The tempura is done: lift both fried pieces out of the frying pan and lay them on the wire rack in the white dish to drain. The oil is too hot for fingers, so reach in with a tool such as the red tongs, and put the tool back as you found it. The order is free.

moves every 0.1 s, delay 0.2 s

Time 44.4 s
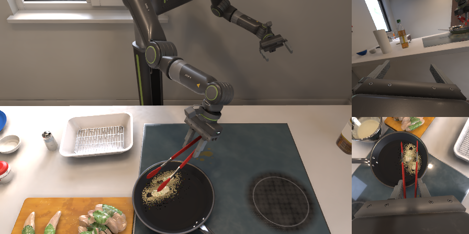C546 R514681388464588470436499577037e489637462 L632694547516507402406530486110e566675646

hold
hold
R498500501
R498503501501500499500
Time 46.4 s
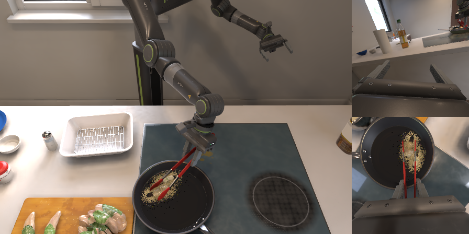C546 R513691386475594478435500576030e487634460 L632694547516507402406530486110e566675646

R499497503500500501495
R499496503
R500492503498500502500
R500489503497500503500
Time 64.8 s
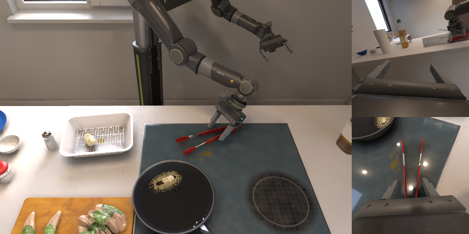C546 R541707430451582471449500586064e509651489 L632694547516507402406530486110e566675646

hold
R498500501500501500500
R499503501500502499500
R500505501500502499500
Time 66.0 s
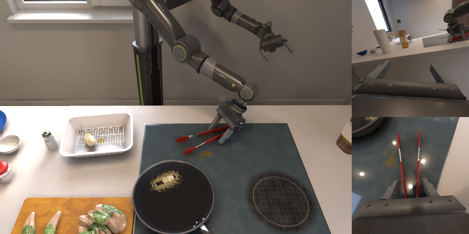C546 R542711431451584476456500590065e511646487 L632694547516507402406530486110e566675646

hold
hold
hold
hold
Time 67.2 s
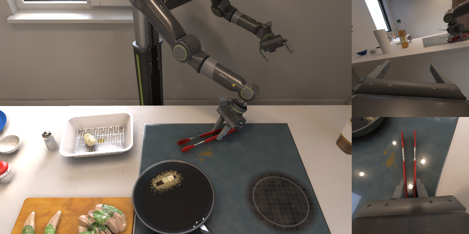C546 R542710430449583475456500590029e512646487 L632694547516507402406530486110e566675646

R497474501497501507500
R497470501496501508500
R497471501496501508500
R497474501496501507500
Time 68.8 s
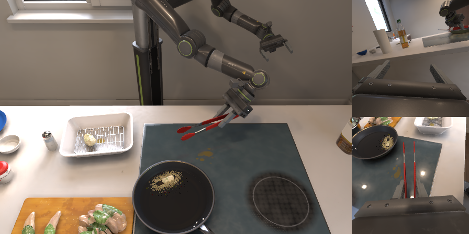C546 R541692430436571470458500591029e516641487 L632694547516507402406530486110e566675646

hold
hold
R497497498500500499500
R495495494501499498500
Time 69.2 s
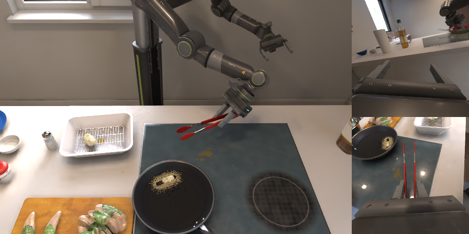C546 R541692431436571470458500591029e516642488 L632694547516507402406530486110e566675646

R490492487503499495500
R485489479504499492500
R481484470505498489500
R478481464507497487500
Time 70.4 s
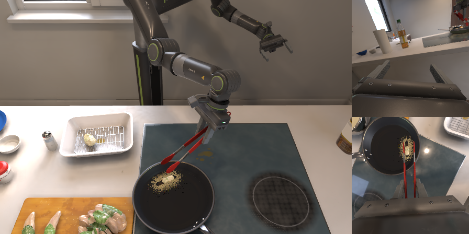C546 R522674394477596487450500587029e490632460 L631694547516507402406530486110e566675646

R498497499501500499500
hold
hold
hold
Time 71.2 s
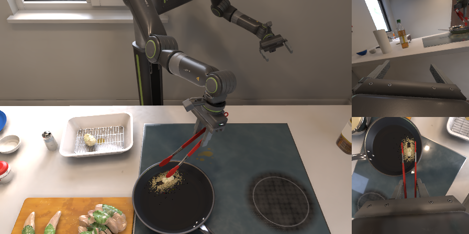C546 R521673393479597488450500586034e489629459 L632694547516507402406530486110e566675646

hold
R499498502
hold
hold
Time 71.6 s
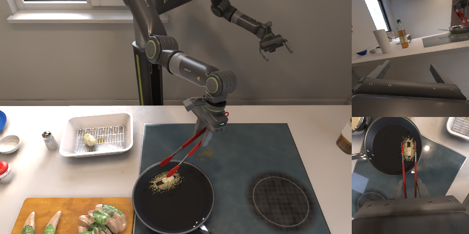C546 R522674393479597488450500586034e490630459 L632694547516507402406530486110e566675646

R498501501
R498503501500500499500
R497508500501500497500
R495512499502501495500
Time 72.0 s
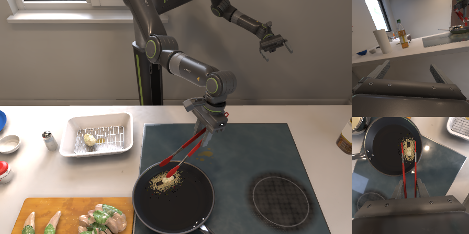C546 R522674393479597488450500586034e489630459 L632694547516507402406530486110e566675646

R494515499503501495500
R495515499503500495500
R496512499502500495500
R496508500501501496500
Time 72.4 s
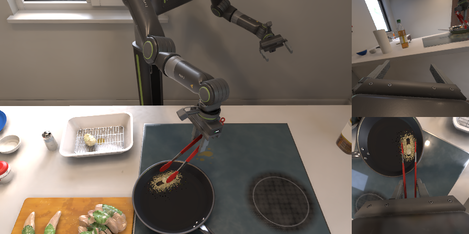C546 R520681392487599493450500587034e487630458 L631694547516507402406530486110e566675646

R497504501
R498502501500500499500
hold
hold
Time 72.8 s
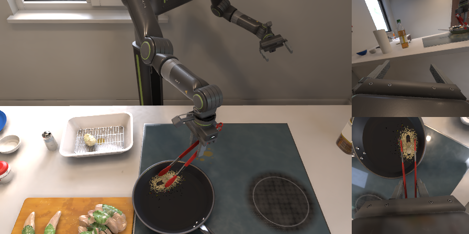C546 R519684391491599494451501587034e485630457 L632694547516507402406530486110e566675646

R499498502500500500490
hold
hold
hold
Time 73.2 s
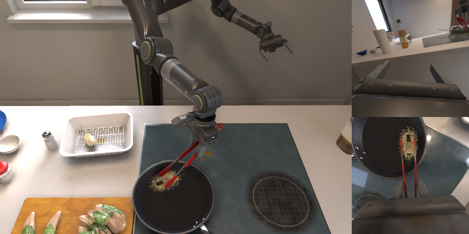C546 R519684391491599494451501587034e485630457 L632694547516507402406530486110e566675646

hold
hold
hold
R499497503
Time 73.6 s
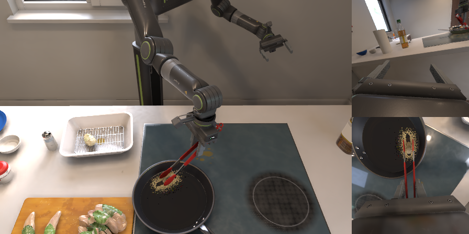C546 R519684391491599494451501587026e485630457 L632694547516507402406530486110e566675646

R499496503500500501500
R500492503499500502500
R501488503498500503500
R502485503497500505497
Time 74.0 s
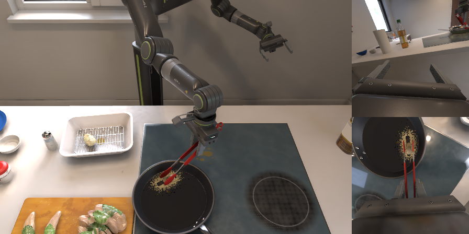C546 R520682392489599493451500587026e486630457 L632694547516507402406530486110e566675646

R503482504497500506500
R503482504497500505500
R502485504497500504500
R500489503498500503500
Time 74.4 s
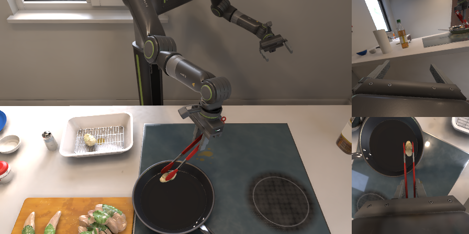C546 R521676392482598490451500587026e489629458 L632694547517507402406530486110e566675646

R499493502499500502500
R499496502
hold
hold
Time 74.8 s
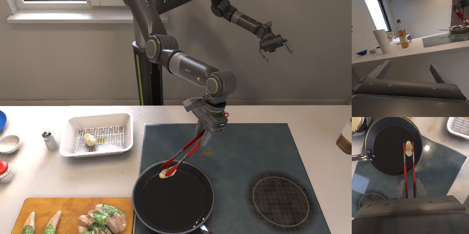C546 R522673393479597488451500587025e490629459 L632694547516507402406530486110e566675646

hold
hold
hold
R496500501500501499500
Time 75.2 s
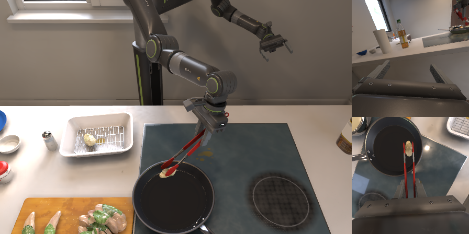C546 R522673393479597488451500587025e490629459 L632694547516507402406530486110e566675646

R494501500499501498500
R491502498496500496500
R489502497493499493500
R488499501488496492500
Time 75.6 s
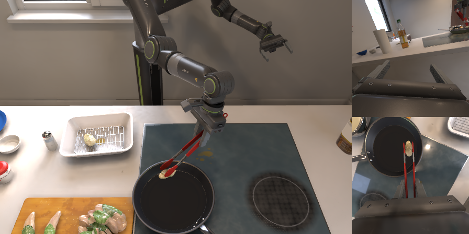C546 R520674392482597485451504587025e486632458 L632694547516507402406530486110e566675646

R486495507484492492500
R478493517485491492500
R470490524487491492500
R464491530491491494500
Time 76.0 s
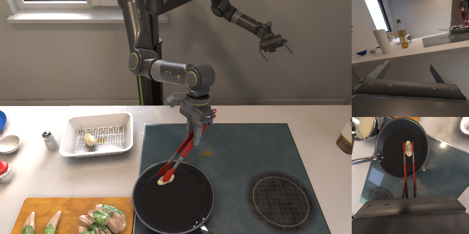C546 R513673395497593465445528579025e466648463 L632694547516507402406530486110e566675646

R460493533495492496500
R459494535498492499500
R460495537499492502500
R461496539501493504500
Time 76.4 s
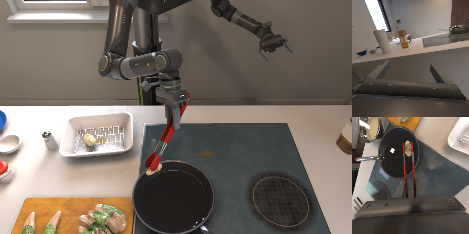C546 R496670409509589456437539568025e436653469 L631693547516507402406530486110e566675646

R461496540503493506500
R461497541505493508500
R461498542507493510500
R461499543508493511500
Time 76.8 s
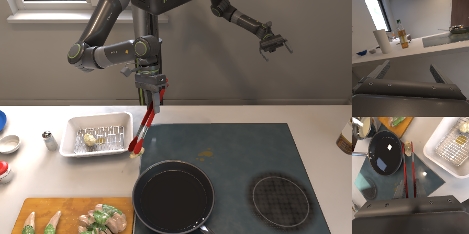C546 R477669429505592462426529560025e411643473 L631693547516507402406530486110e567675646

R462501542509495512500
R466503537510497511500
R471506531510498509500
R478509521509499505500
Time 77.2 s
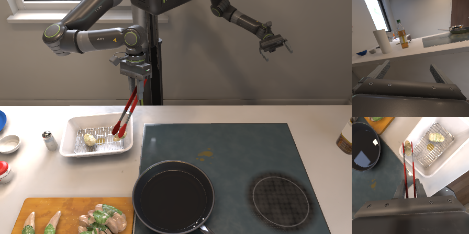C546 R462671446492596475418508557025e396627475 L631693547516507402406530486110e567675646

R486511510508499501500
R492512502507500499500
R496512499505500497500
R497510498504500497500
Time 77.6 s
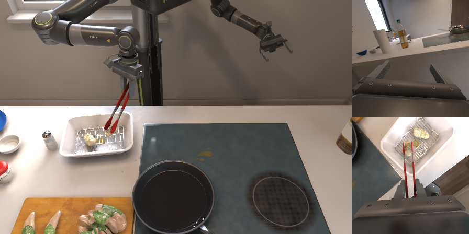C546 R456676450490598486418500557025e391620477 L631693547516507402406530486110e567675646

R497507499503500498500
R499504500
R499502501500500500505
hold
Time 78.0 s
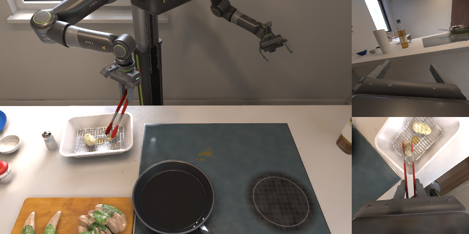C546 R456680449494599491417500556025e390620479 L631693546516507402406530486110e567675646

hold
R500499501
hold
R499499501500500500497
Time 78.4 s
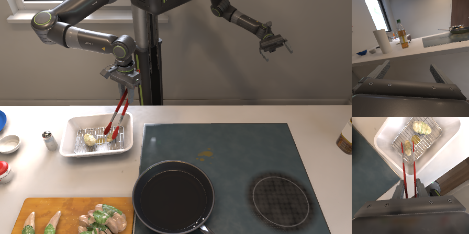C546 R456681449494599491417500556031e390621479 L631694546516507402406530486110e567675646

hold
hold
R500498501
hold
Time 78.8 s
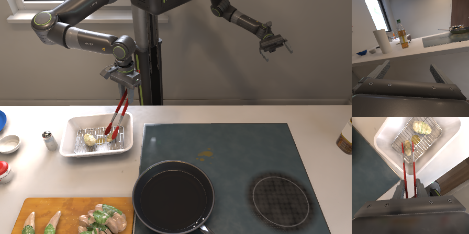C546 R456681449494599491417500556029e390621479 L631693546516507402406530486110e567675646

hold
R500497502499500500500
R501494503498500501500
R501488504497500502500
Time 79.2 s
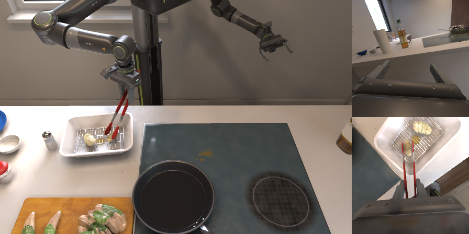C546 R456680449493599490417500556029e390621479 L631693546516507402406530486110e567675646

R503483505495501503500
R507479504492502502500
R512476502490504498500
R520474496489510491500
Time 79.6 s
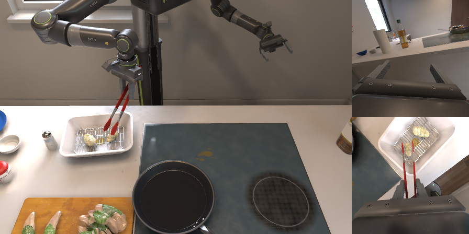C546 R458674450490598483418502558029e392620477 L631693546517507402406530486110e567675646

R529473491489515483500
R534476489492519478500
R536480488496522475500
R534484488500525474500
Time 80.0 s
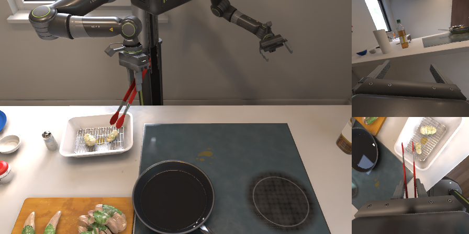C546 R472662446510594468441532574029e393612473 L631693547517507402406530486110e567675646

R532488489503525474500
R530491491507525474500
R527494492509525475500
R526496493511524477500
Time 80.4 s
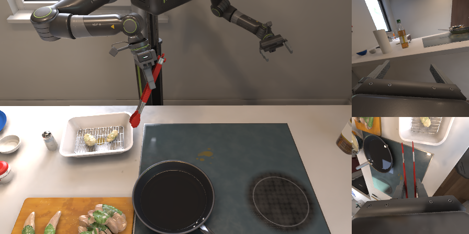C546 R485658441531589466482541590029e396614471 L631694546517507402406530486110e567675646

R526497493513524478500
R525499493515524478500
R524501493516524478500
R524501494518523479500
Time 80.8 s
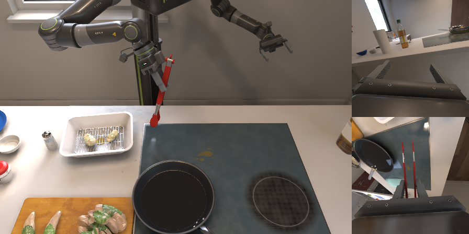C546 R496657437548582468529519594029e400626471 L631694546517507402406530486110e567675646

R523502494519522480500
R523503494520522481500
R523503495521522481500
R523503495522521482500
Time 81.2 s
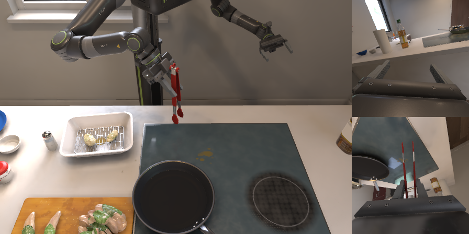C546 R509659433563572472562474574029e407638473 L631693546517507402406530486110e567675646

R523503494523520482500
R523504494524520483500
R523505495525520484500
R523506495526520484500
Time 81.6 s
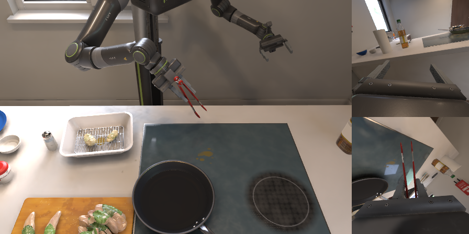C546 R518661430572564475568439541029e416649475 L631694547517507402406530486110e566675646

R523507495526519485500
R522509495527518487500
R522510495528518488500
R522513496529518489500
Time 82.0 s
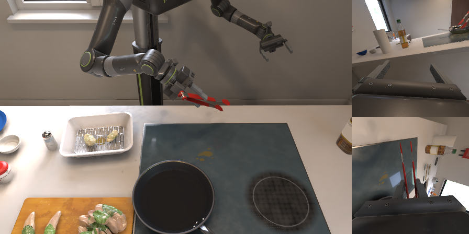C546 R529665427579557478556418491029e427658477 L631694547517507402406530486110e566675646

R522515496530517490500
R522518497530517492500
R521520497531516494500
R521523498532516496500
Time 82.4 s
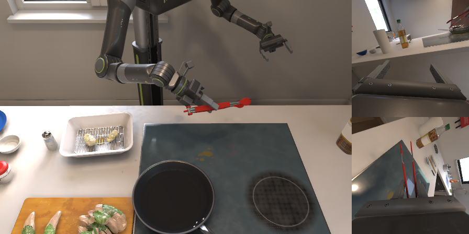C546 R539672425582554481535427441029e439664479 L632694547517507402406530486110e566675646

R520525499532515498500
R518528500532515501500
R517529501531514503500
R514529501526511504500
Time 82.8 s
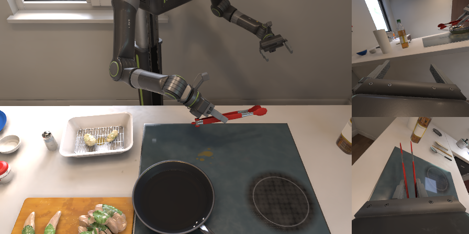C546 R549684424580559490515465407029e453666480 L632694547517507402406530486110e566675646

R509529502521509504500
R505527502513506503500
R502526502507503502500
R499523501503501501500
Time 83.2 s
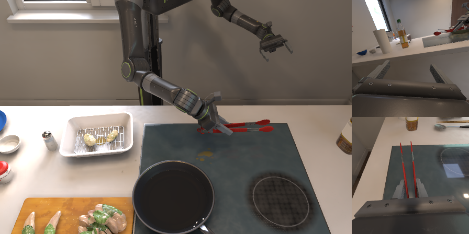C546 R554698424575566500502498400029e463665479 L632694547517507402406530486110e566675646

R498521501500500501500
R498517501
R499512501
R499507500
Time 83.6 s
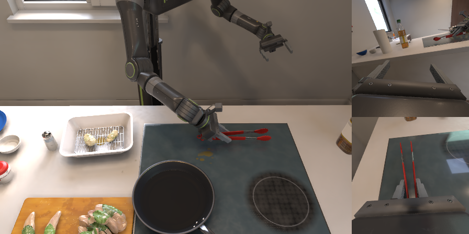C546 R554708425574567501501501400029e466666480 L632694547517507402406530486110e566675646

R499503500
R499500501
hold
hold
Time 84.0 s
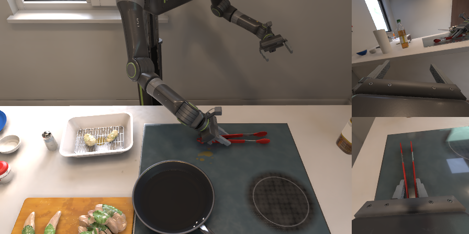C546 R554710425574567501501500400029e466666480 L632694547516507402406530486110e566675646

hold
hold
hold
R499499500
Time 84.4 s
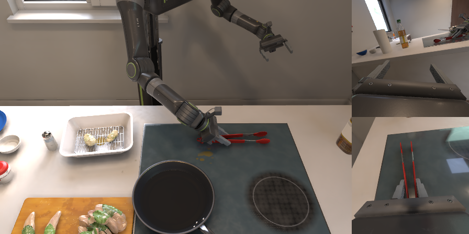C546 R554710425574567501501500400029e466666481 L632694547516507402406530486110e566675646

R499499499
hold
hold
R499498501
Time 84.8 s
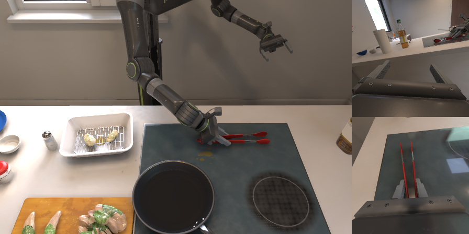C546 R554710424574567501501500400029e466666480 L632694547516507402406530486110e566675646

R499498501500500500540
R499499501500500500540
R499499501500501500540
R499499501500501500535
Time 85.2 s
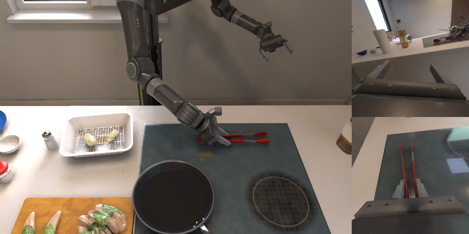C546 R554710424574567501501500400035e466666480 L632694547516507402406530486110e566675646

hold
hold
R499498501
R497495501
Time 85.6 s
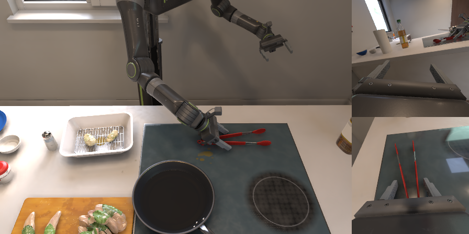C546 R554710424574567501500500400070e466666480 L632694547516507402406530486110e566675646

R494490500
R488480500
R483470501
R480462501
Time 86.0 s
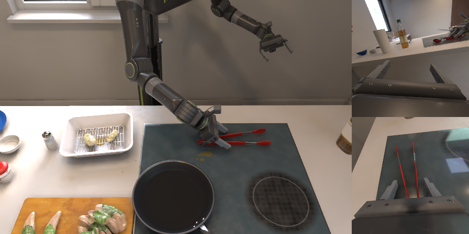C546 R551706424574567500500500400070e463666480 L632694547516507402406530486110e566675646

R478459500
R479461500
R482466501
R488477501
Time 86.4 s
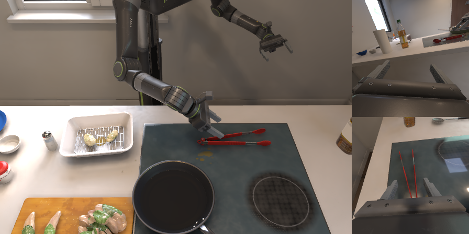C546 R542689424574567500500500400070e452663476 L631694547516507402406530486110e566675646

R494487501
R497494501
hold
hold
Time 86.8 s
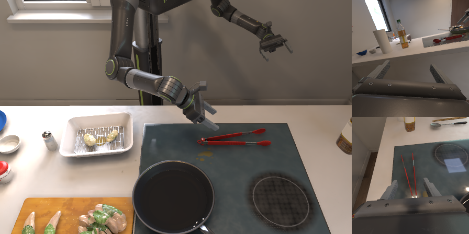C546 R539682424574567501500500400070e447661474 L632694547516507402406530486110e566675646

hold
hold
hold
R500499501
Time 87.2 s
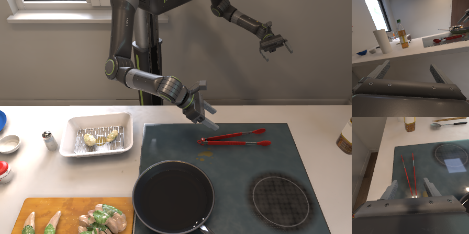C546 R539682424574567501500500400070e447661474 L632694547517507402406530486110e566675646

hold
hold
hold
hold
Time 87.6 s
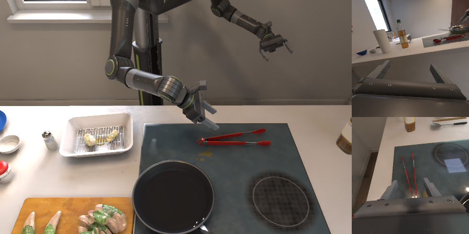C546 R539682424574567501500500400070e447661474 L632694547516507402406530486110e566675646

hold
hold
hold
hold
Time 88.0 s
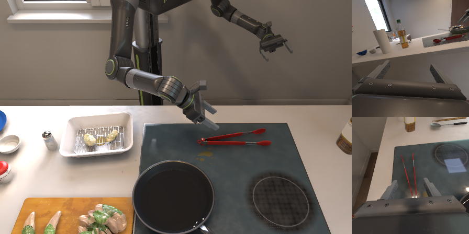C546 R539682424574567501500500400070e447661474 L632694547516507402406530486110e566675646

hold
hold
hold
hold
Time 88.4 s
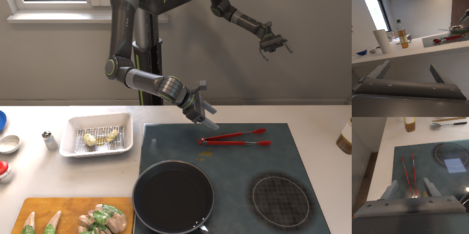C546 R539682424574567501500500400070e447661474 L632694547516507402406530486110e566675646

done
